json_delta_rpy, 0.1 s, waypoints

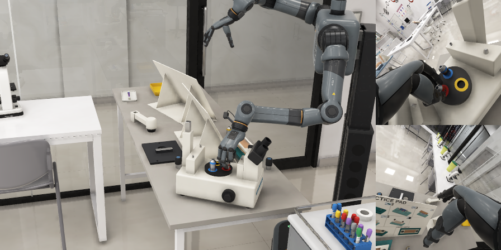R 563 67 493, 0 0 -100, 100 0 0, 96, tips 17 -13 122, 29 106 123, 6 107 125, -18 107 121. L 454 555 139, 0 -1 -100, -41 -91 1, 17, tips 18 -29 123, 25 -63 125, 6 -63 124, -13 -41 65. Base. Camera 279 2343 1059, 17 -90 -39, -98 -19 2

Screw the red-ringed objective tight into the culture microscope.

{"right": {"position": {"x": -0.2, "y": 0.9, "z": 0.0}, "rotation": {"roll": 0.0, "pitch": -0.1, "yaw": 0.0}, "thumb": {"thumb_x": 0.0, "thumb_y": 0.1, "thumb_z": 0.0}}, "left": {"position": {"x": -2.1, "y": 0.4, "z": 0.3}, "rotation": {"roll": -0.1, "pitch": -0.7, "yaw": -39.3}, "grip": 0.01, "thumb": {"thumb_x": 0.5, "thumb_y": -12.6, "thumb_z": -3.7}, "index": {"index_x": -0.5, "index_y": 6.6, "index_z": -2.0}, "middle": {"middle_x": 0.0, "middle_y": 7.2, "middle_z": -2.1}, "ring": {"ring_x": 0.0, "ring_y": 0.0, "ring_z": -4.2}}}
